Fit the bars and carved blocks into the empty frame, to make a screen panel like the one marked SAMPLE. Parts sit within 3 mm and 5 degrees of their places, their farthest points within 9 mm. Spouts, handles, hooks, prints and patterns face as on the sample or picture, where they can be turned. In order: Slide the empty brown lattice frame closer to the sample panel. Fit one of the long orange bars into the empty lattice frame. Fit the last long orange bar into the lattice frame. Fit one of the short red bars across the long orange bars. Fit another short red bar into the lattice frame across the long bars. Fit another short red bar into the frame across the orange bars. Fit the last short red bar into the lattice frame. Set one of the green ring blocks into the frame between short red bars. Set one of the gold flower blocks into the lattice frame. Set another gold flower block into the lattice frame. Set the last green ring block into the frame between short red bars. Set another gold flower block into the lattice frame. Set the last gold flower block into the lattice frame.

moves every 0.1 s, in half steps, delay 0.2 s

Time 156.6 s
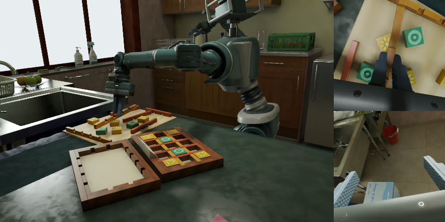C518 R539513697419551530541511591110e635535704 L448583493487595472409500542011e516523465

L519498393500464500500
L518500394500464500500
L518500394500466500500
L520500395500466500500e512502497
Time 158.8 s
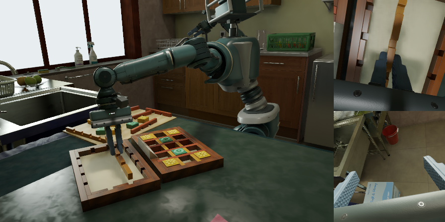C518 R539513697419551530541511591110e635535704 L459587420512596473409500459011e521521463

L500508500
L500506500
L500506500
L502506499
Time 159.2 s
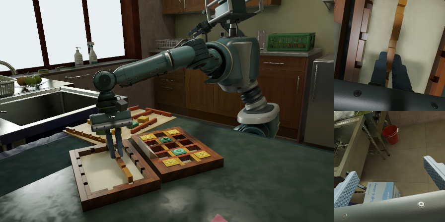C518 R539513697419551530541511591110e635535704 L459590419513595473409500459011e520522463

L502506499
L501508497
L501510497497500499500
L502514499
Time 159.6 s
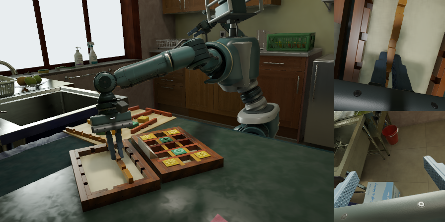C518 R539513697419551530541511591110e635535704 L460590419513595472409500459011e520522463

L501516502
L501518502
L501520502
L501522502
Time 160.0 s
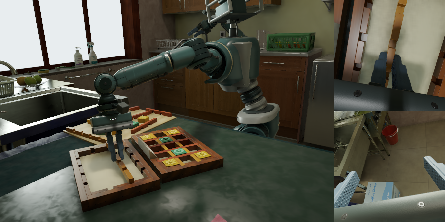C518 R539513697419551530541511591110e635535704 L460591419513595470409500459011e520522463

L501524502
L501524502
L501524502
L501524502
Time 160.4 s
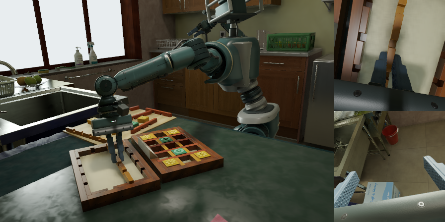C518 R539513697419551530541511591110e635535704 L460593419513595470409499459011e520522463

L501524502
hold
L501520502
hold
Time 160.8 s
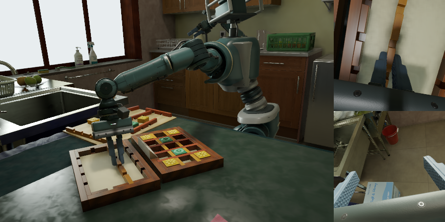C518 R539513697419551530541511591110e635535704 L460595419513595470409499459011e519523463

hold
L501512502501500497510
L500504500501500497509
L500502500
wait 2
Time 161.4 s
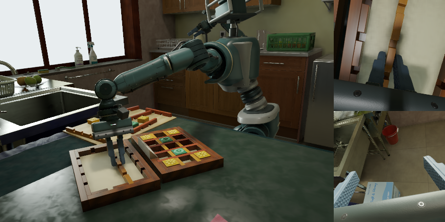C518 R539513697419551530541511591110e635535704 L460596419514595470409500459019e519523463

hold
hold
hold
L501482502e507502497
L499464503500502500500
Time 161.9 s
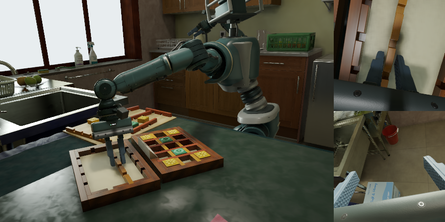C518 R539513697419551530541511591110e635535704 L460595419514594470409500459020e519523463

L495450507501510502500
L489448514500520500504
L485464520500530500500
L481484525500536500500
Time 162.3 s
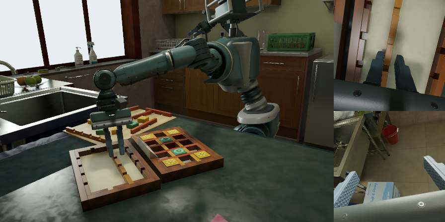C518 R539513697419551530541511591110e635535704 L459587420512595470407500464020e521521463

L479496526498536501500
L479500526498536501500
L479500526501536502500
L480500527501538502500
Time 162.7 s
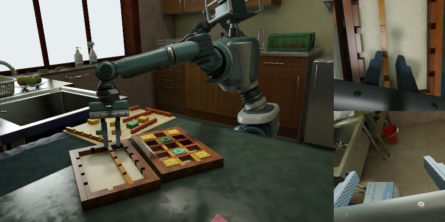C518 R539513697419551530541511591110e635535704 L455583426503594467401500489024e524518463

L480500527500538500500
L480500527500536500500
L478502528498536501500
L478502528499536503500e509508496
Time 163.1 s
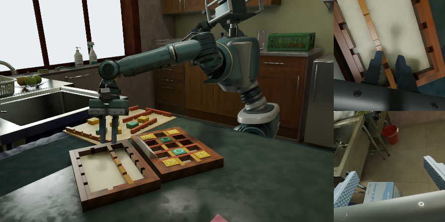C518 R539513697419551530541511591110e635535704 L451583432494594468402500518024e527517463

L480500527501536502500
L480500527500536500500
L481500529500536500500
L481500529498536501500
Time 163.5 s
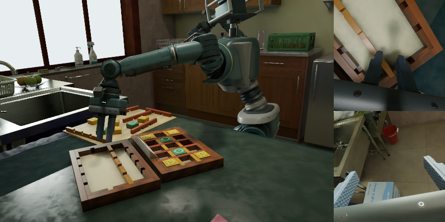C518 R539513697419551530541511591110e635535704 L446583438484594471410499544024e529518462

L480500527498536501500
L480500527501538502500
L479500530501538502500
L481500529500536500500
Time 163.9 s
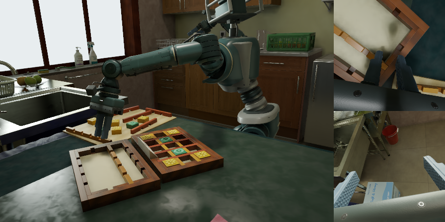C518 R539513697419551530541511591110e635535704 L442583444476594475425499567024e529519462

L482500531500536500500
L481500529498536501500
L481500529498536501500
L482500531500536500500
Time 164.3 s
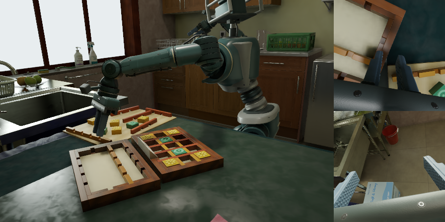C518 R539513697419551530541511591110e635535704 L437583452469594484450499586024e529520461

L482500531501536502500e496516497
L481500529501536502500e496518497
L482500531500538500500
L483500530498538501500
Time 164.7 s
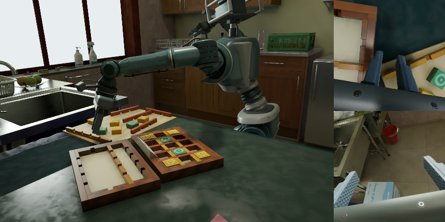C518 R539513697419551530541511591110e635535704 L434583458466593492472498596024e528522461

L483500530498536501500
L483500530500536500500
L482500531500536500500
L483500530501536502500
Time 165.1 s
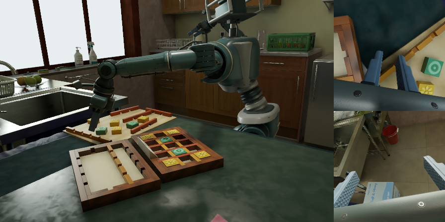C518 R539513697419551530541511591110e635535704 L430583464464593501500499600024e525525461

L483502530501536502500
L485502529498536501500
L483502530498536501500
L483502530498536501500
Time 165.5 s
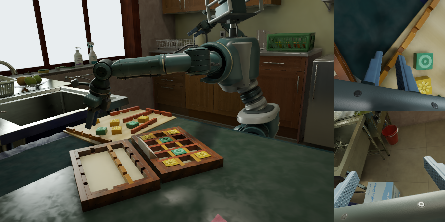C518 R539513697419551530541511591110e635535704 L426583471465593511527499596024e521527462

L484504528500536500500
L486506527500532500500
L491512518500522500500
L494514512500514500500
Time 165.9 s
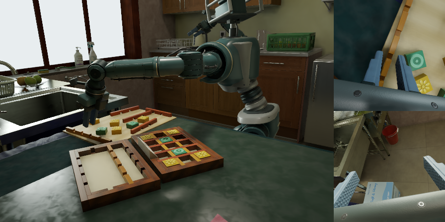C518 R539513697419551530541511591110e635535704 L423584477469593519552499585024e516530463

L498510505500508500500
L499504503
hold
hold
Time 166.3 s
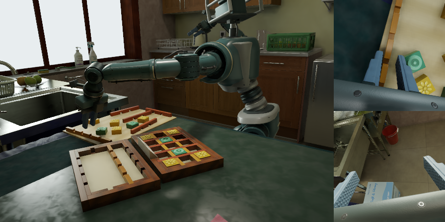C518 R539513697419551530541511591110e635535704 L422586480471593522560499580024e513532464

L489512505
L483524511
L485532510498498501500
L490534507
L495532504
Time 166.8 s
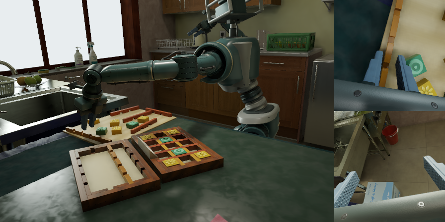C518 R539513697419551530541511591110e635535704 L420590481471593522560499580024e511533465

L498528501
L500516500
hold
hold
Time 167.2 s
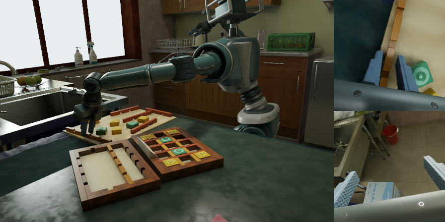C518 R539513697419551530541511591110e635535704 L419596482470593521559500581024e510534466

L500500500500500500476
hold
hold
hold
hold
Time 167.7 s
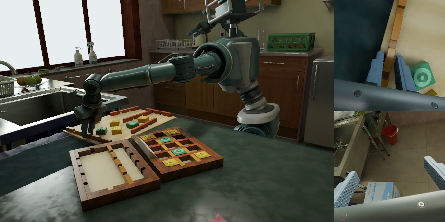C518 R539513697419551530541511591110e635535704 L419596482470593521559500581012e510534466

hold
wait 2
L500480500
L501460497
L505446491500492500500
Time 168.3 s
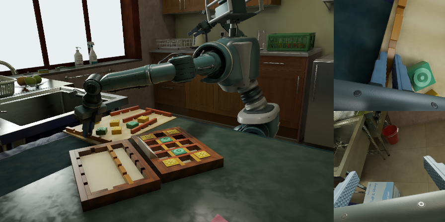C518 R539513697419551530541511591110e635535704 L419596482471593521559500581011e510534466

L507442483500482500500
L509458473502472499500e518498491
L509480469502466499500e521494492
L510494466500464500500e521490492
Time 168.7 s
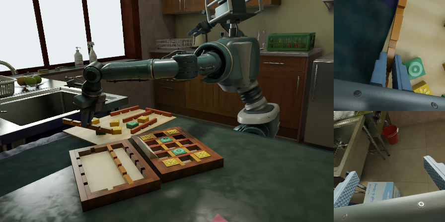C518 R539513697419551530541511591110e635535704 L420585479469593519552500586011e512532465

L512498465500462500500
L512500465500462500500
L513500467500464500500
L512500465500464500500
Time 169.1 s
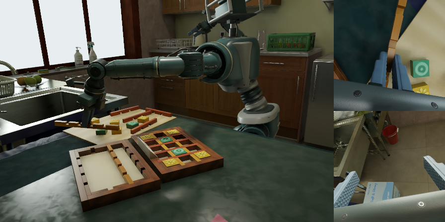C518 R539513697419551530541511591110e635535704 L422583471465593509523500597011e517530463

L512500465500464500500
L512500465500464500500
L515500466502464499500
L515500466502462499500
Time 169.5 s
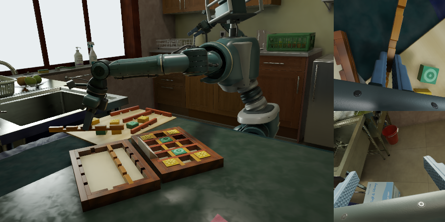C518 R539513697419551530541511591110e635535704 L425583464463593500499500600011e520528462

L514500464499462498500
L513500467499464498500
L515500466500464500500e504500498
L515500466500462500500
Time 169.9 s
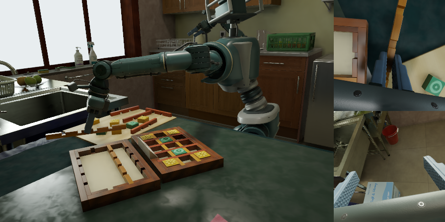C518 R539513697419551530541511591110e635535704 L428583456466593489468500595011e522525462

L515498466500462500500
L515498466500464500500
L515500466500464500500
L515500466500464500500
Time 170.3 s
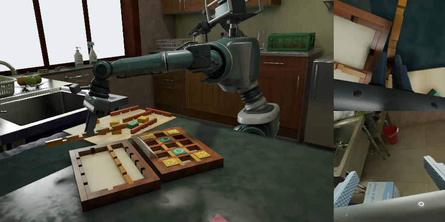C518 R539513697419551530541511591110e635535704 L431583449470593481445499584011e522525462

L516500468500464500500
L517500467500464500500
L516500468500462500500
L516500468502462499500
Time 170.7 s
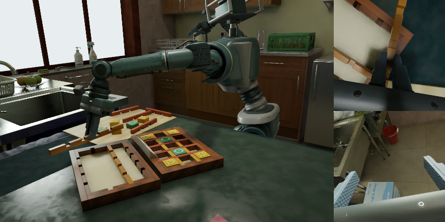C518 R539513697419551530541511591110e635535704 L434583442476593474425499566011e522524462

L516502468501464497500
L516500468499464498500
L516500468500464500500
L517500467500464500500
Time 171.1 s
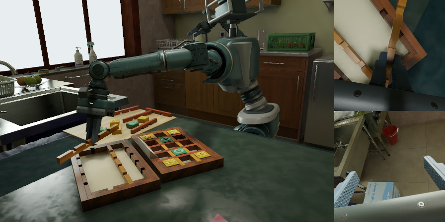C518 R539513697419551530541511591110e635535704 L437583435485594468409500542011e520524463

L517500467500464500500e487512502
L517500470500464500500
L515500471500462500500
L517500470499462498500
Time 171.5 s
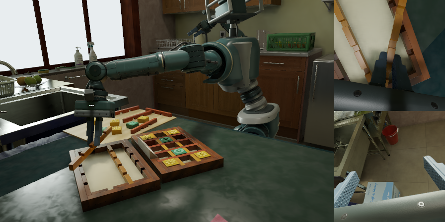C518 R539513697419551530541511591110e635535704 L441583428494594466401500515011e518525464

L517500470500464500500
L518502469500464500500
L517504470500464500500
L516508472500466500500
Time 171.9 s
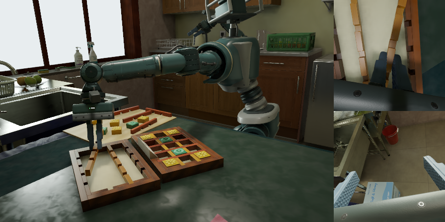C518 R539513697419551530541511591110e635535704 L445583420506594466401500484011e512528465

L513512476500468500500
L509518482500476500500
L506522488499486498500
L504514494
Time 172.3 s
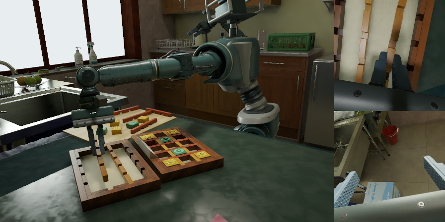C518 R539513697419551530541511591110e635535704 L448585415513594468407500463011e508532467

hold
hold
hold
hold
L500502500501500502500
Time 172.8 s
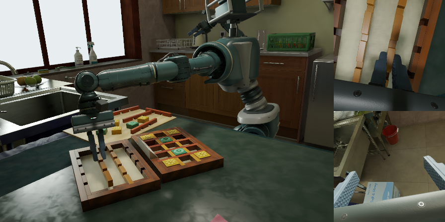C518 R539513697419551530541511591110e635535704 L448588414515594468409501459011e506534468

L500504500
L499504498
L498506501
L498508501
L500506500
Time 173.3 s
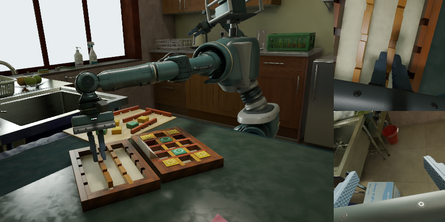C518 R539513697419551530541511591110e635535704 L448589414514594469409500459011e506534468

L502506499
L501506497
L501508497499500498500
L501512497499500498500
